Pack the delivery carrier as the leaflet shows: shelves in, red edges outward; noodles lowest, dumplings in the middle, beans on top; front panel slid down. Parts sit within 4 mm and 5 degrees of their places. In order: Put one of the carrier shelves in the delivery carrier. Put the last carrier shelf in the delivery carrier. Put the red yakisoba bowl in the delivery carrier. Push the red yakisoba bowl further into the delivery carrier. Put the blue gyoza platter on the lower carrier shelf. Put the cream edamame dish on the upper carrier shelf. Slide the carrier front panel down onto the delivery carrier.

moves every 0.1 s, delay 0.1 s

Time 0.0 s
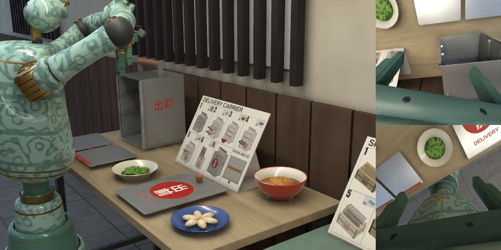C515 R440566691499600500523501403110e450522620 L437567769499600501477499597110e382531811

hold
B497500502
B488501508
R498499500 L498499500 B476503516
B465504524
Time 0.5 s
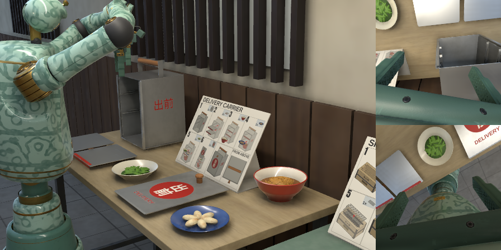C515 R438566691499600500525501403110e448522621 L434567770499600501476499597110e379531811

B455504530
B446504536
B439504540
B435504543
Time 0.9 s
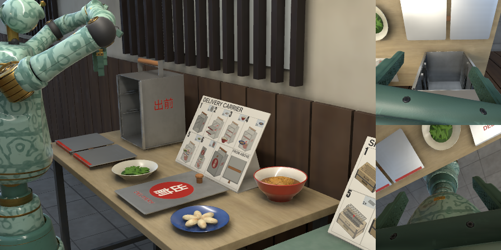C515 R415566696499600500534501406110e435522627 L404567774499600500467499594110e349531810

B434505544
B434505544
B437505542
B443504538
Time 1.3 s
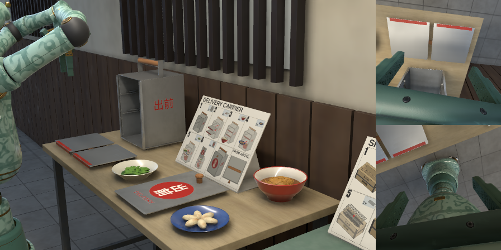C515 R385565699499600500545500411110e414522633 L364567775499600500455499589110e305531803

B450504533
B460504527
B471503519
B483502511
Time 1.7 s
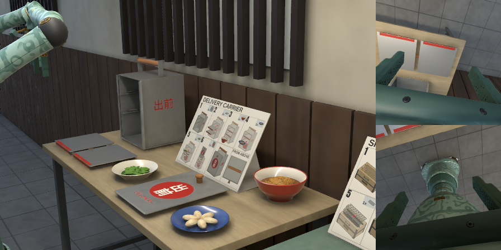C515 R363565699500600500553500415110e397522635 L335567772500600500447499585110e272531795

hold
hold
hold
hold
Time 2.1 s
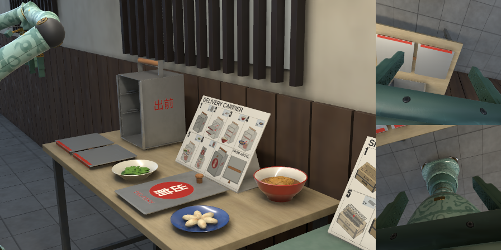C515 R361566699499600500554501416110e394522636 L332567772499600500446499584110e265531792

hold
R499501499 L499501499
R501506500e500503500 L501506500e499502499
R501512501e501508500 L501512501e499506499
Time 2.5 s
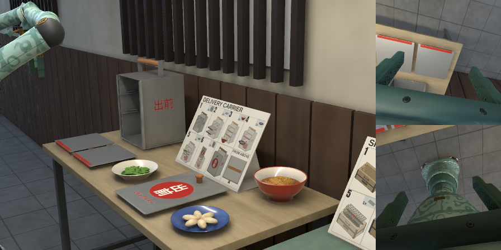C515 R361566699499600500554501416110e394523636 L332567771499600500446499584110e266531792

R501518500e503515501 L501518500e500512500
R500524500e505519502 L501524500e500517502
R500526500e505520502 L500526500e500519503
R500524500e505520502 L500524500e500519503
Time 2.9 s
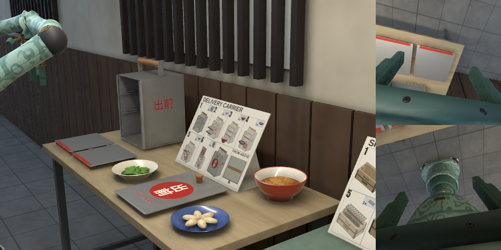C515 R361575699499600500554501416110e395528636 L333576772499600500446499584110e265536793

R500521499e506521503 L499522500500500501500e501519503
R500519500500500501500e505519503 L500519500e501518503
R500517500e504517503 L500517500e501517502
R500520499e505520504 L500520499e500519503
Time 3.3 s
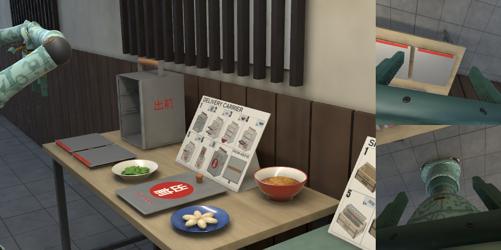C515 R362584699499600500554501416110e397537637 L333586772498600500446499584110e266544794

R499521499e506521504 L499521499e500519503
R500520500e506520505 L500519499e499516502
R499517500e505518504 L500517500e498512500
R499519499e505519504 L499519499e497511499
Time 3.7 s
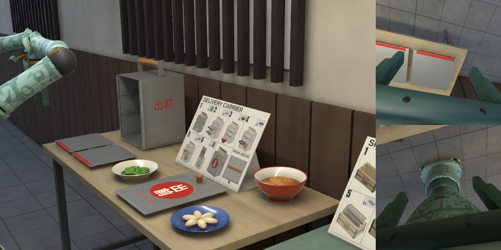C515 R362593699499600500554501416110e400545639 L333594772498600500446499584110e266552795

R499521498e506521505 L498521499e496511498
R499517499500500499500e506519505 L499517499e496509497
R499511499e503514504 L499511499500500499500e496507496
R498504499 L498503499e496502496
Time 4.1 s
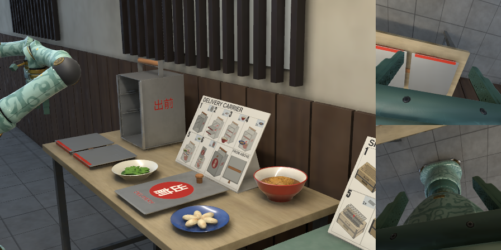C515 R361601699499600500554501416110e402554640 L332602772498600500446499584110e265556794

hold
L499499499
hold
hold
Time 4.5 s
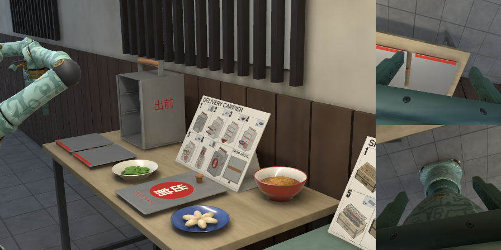C515 R361601699499600500554501416110e402555641 L332602772499600500446499584110e264557793

hold
R499500499
R496501500500500502500
R493502501501501505500e503504499
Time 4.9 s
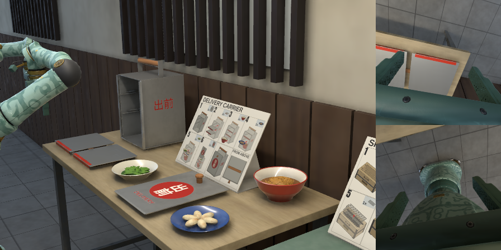C515 R361601699499600500554501416110e402555641 L332603772499600500446499584110e264557793

R490502503501502509500e503503497
R486502503502503512500e504505496
R481501504502504515500e506509497
R477500506502505518500e506510498
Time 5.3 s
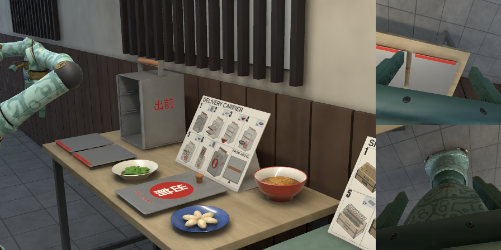C515 R356602700485599503551510414110e404557640 L332603772499600500446499584110e264556793

R475497508502507522500e506510496
R472493509502509526500e508513494
R470487511502512529500e509516494
R470480515501515532500e508515494
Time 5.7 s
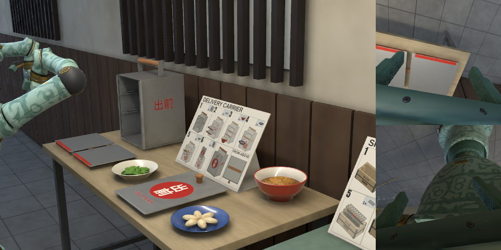C515 R345600704454588509534527410110e406561639 L332603772499600500446499584110e264557793

R472473519499518536500e508516493
R477465523497521539500e509518493
R487459528495524541500e509520492
R499456533492527543500e509521490
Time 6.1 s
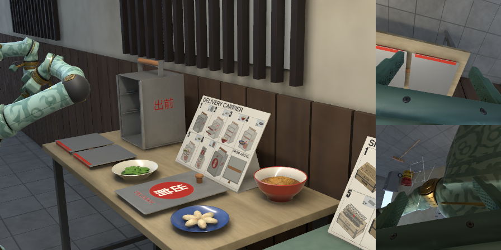C515 R334588713421555525492531405110e410568636 L332603772499600500446499584110e264556793

R513455538489530546500e509523489
R529458542486532548500e508523489
R546466544482534548500e507524489
R561478544480534548500e506523489
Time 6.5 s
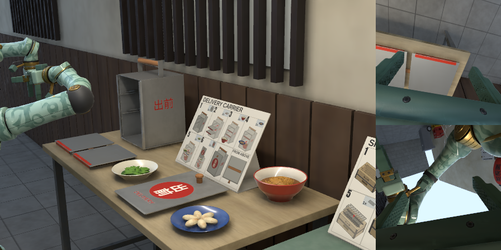C515 R342570729418507557442491419110e413576632 L332603772499600500446499584110e264557793

R574494541478535549500e506525487
R583513536475535548500e505525487
R587530528473535547500e503521488
R586544516473535545500e502518487
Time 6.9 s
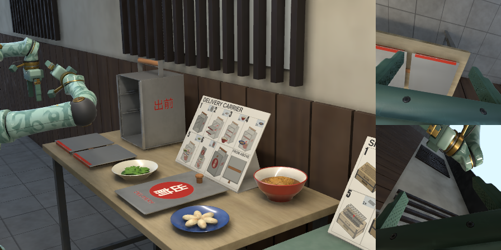C515 R374571745459489591442427465110e415585627 L332603772499600500446499584110e264557793

R583560505470535544500e502518486
R575566492471533540500e501517486
R563566481472530535500e500512486
R551564471473528532500e500509485
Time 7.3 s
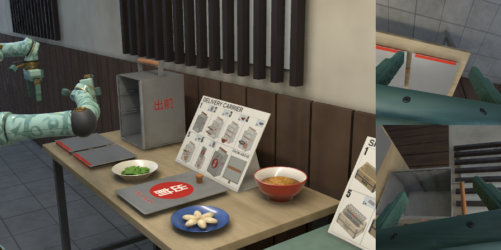C515 R407596745505519598493402519110e416592622 L332603772499600500446499584110e264557793

R539558464474526528500e499506488
R529552460475522525500e499504488
R520544458477519522500e499502488
R513539457478516520500e499502490
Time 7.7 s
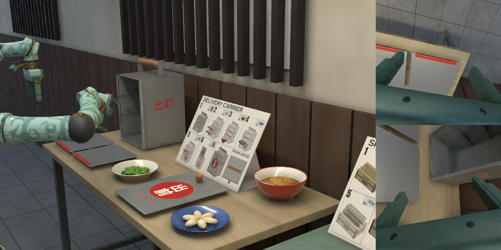C515 R422620730522557579542421546110e415595616 L332603772499600500446499584110e264556793

R507531459480513518500e498500491
R502525462482511515500e498500492
R498519466484509513500e499500494
R497516471486507511500e500500495
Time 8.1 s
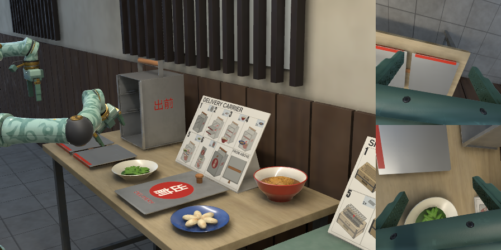C515 R424632713517581557567448553110e415596611 L332603772499600500446499584110e264556793

R497512476489505509500e500500496
R497507481491503507500e499500497
R498503486494502505500e499499498
R498502491496501503500e500499500
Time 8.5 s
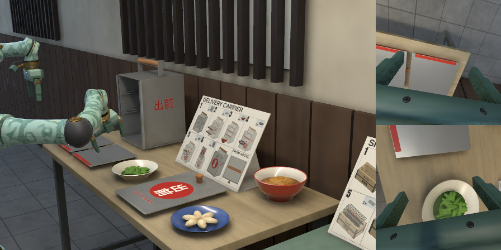C515 R423637704510590543576465555110e414596609 L332602772499600500446499584110e264557793

R499502496
hold
hold
hold
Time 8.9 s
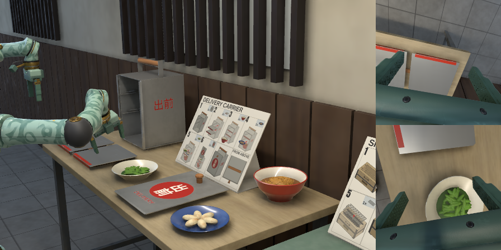C515 R422637702508591541577468555110e414596608 L332603772499600500446499584110e264557793

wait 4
R499499500
hold
hold
R501502506500500500460 L502501504503503499460
R503505514500500500460 L506503509507507498460e507508506
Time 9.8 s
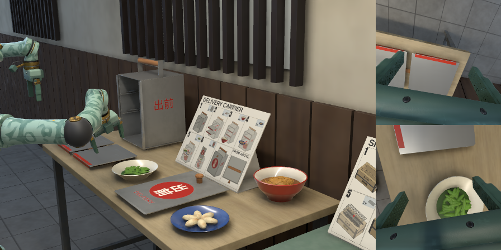C515 R422637702508591541577468555110e414596608 L332603772499600500446499584110e264557793

R505509527500500500460 L516507513512512498460e517512509
R508512537500500500460 L527511515516516497480e527512508
R510514542500500499460 L540515512519519496500e534507504
R510514545500500499471 L548516508521521495500
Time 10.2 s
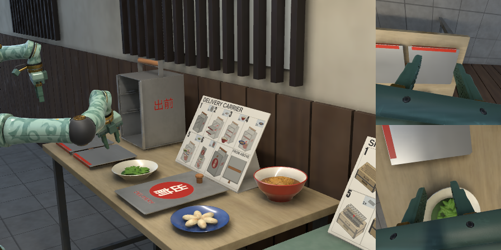C515 R425641713508591541577468556029e416598619 L339606777503599516460487591055e271561796

R509514546 L551517500521521494500
R509514546 L551517494521522494500
R510514546 L548518486521522494500
R509514546 L546518479521522494500
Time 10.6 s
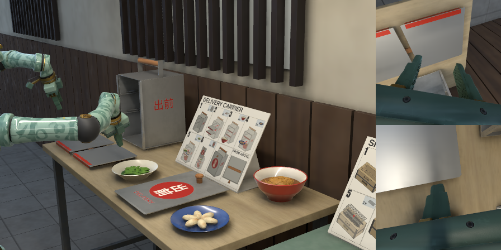C515 R429648732508591540577469556000e414602639 L360613778518589541487460591055e289563795

R509514544500501499500 L545518476521523494500
R509512540 L542519474521523494500
R506509531 L534520470522523494500
R503506520 L524520465522522494500
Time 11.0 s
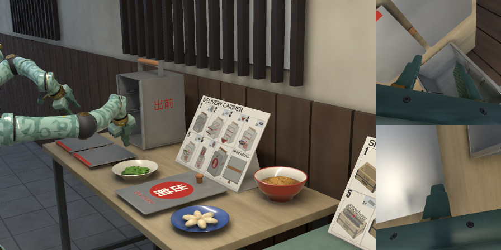C515 R433654750508592539577469556000e407605660 L379621769540572557511435575055e308568790

R502502510 L512521459522522495500e536516480
L502523457521522495500
L497523457520522495500
L496521460518520496500
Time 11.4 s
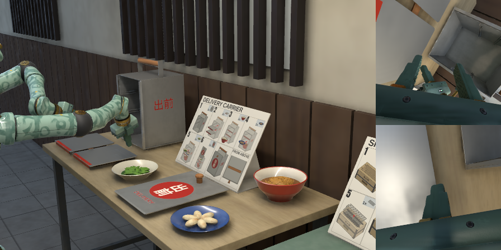C515 R434656756509591539577469556000e402605667 L385631752564549559525414544055e324574781

L497516468514515497500
L497510478510510498500
L498504490505505499500
L499501497
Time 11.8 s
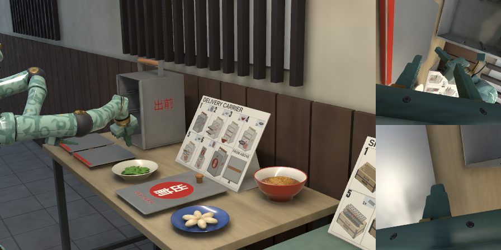C515 R434656756509591540577468556000e403605667 L384637738579534552528406519055e335579771

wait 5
L499499500
hold
hold
hold
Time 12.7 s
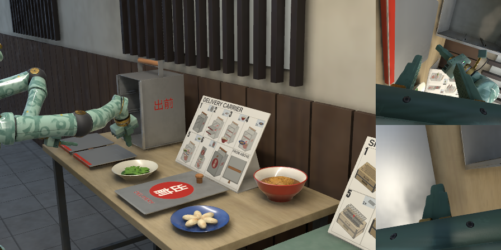C515 R434656756509591540577468556000e403605667 L384638738580533551528406517055e335579770

R500504500 L499500499
R500510499500499500500 L499500498
R500514499
R500515499 L500500499500500499500
R500513500
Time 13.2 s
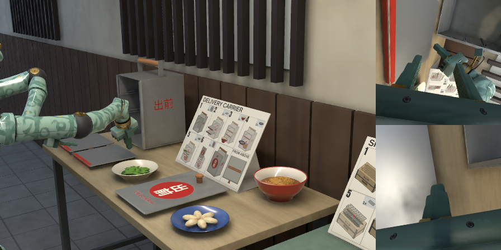C515 R435659756509591540576468556000e402607667 L384638737580533551528406517055e335579770

R500510500
R500509500
R500511499
R500513499 L501500500
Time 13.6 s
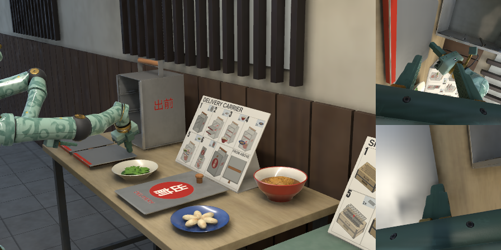C515 R435663756509591540576468556000e401609668 L384638737580532551527405517055e336580770

R500513499
R499510500
R499508500
hold
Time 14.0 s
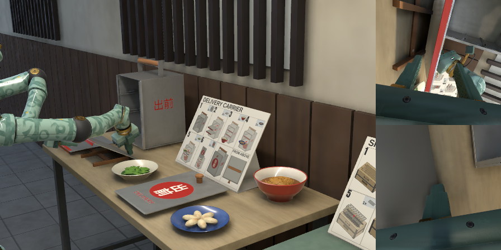C515 R435665756509591540576468556000e401610668 L384638737580532551527405517055e336580770

hold
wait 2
L501500501
hold
hold
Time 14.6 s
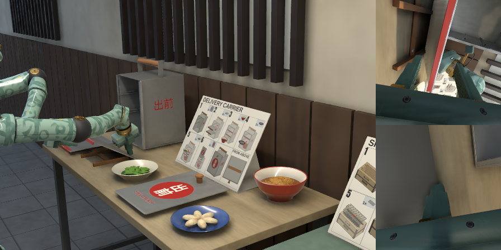C515 R435666756509591540576467556000e401610668 L384638737580532551527405517055e336580770

hold
L506502504
L512505508
L520508514
L526510517
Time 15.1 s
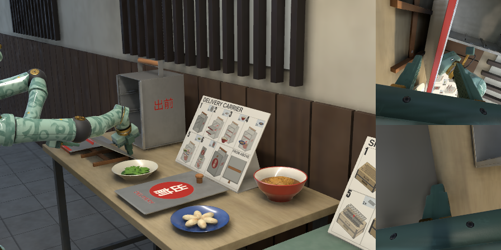C515 R435666756509591540576467556000e401610668 L386639739580532551527405517055e335581771

L527510518500501500500e496501506
L524509516
L518507511
L511505507
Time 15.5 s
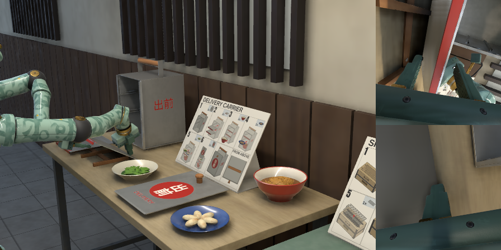C515 R435666756509591540576467556000e401610668 L397643746580532551527405517055e334582773

L505502503
hold
hold
L500500500500500501460
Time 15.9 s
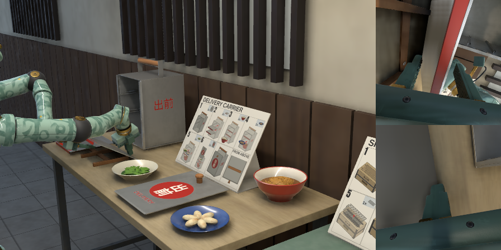C515 R435666756509591540576467556000e401610668 L400645748580532551527405517055e333583774

L501500501500500501460
L501500501500500500460
L500500500500500500485
hold
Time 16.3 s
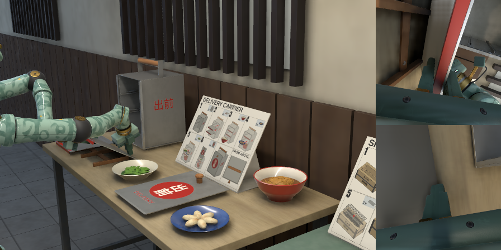C515 R435666756509591540576467556000e401610668 L400645748580533551528405517014e333583774

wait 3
R500500497
R502491495
R506475491 L500497501501500498500
R508460487e511478488 L500494501503499496500
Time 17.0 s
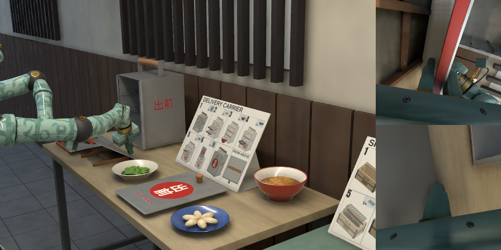C515 R436663755509591540576468556000e402610667 L400645748580533550528405517014e333583774

R509454484500500499500 L499489501504500493500
R511456479500499498500 L499486503506500491500
R512464471501499495500 L498484511507500488500e495510509
R512473462502499492500 L495484520508500487500e488517517
